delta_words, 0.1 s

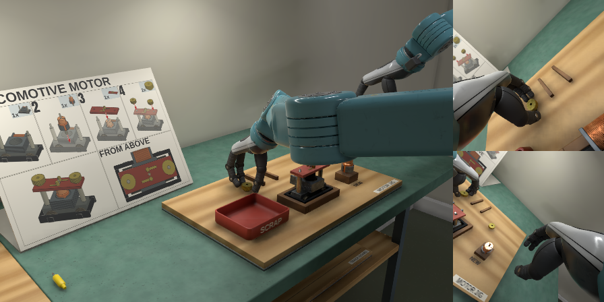R 356 301 1033, 0 100 0, -69 0 73, 47, tips 15 16 124, 24 77 125, 7 78 125. L 53 437 925, 0 100 0, 69 0 -73, 33, tips 15 -23 124, 24 -71 126, 6 -71 125. Base. Camera 472, 0 36 93, 100 -1 0

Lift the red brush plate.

R open 1t500500501i499500500m500500500 L right 0 open 9t500505500i500496500m500495501 B500500500
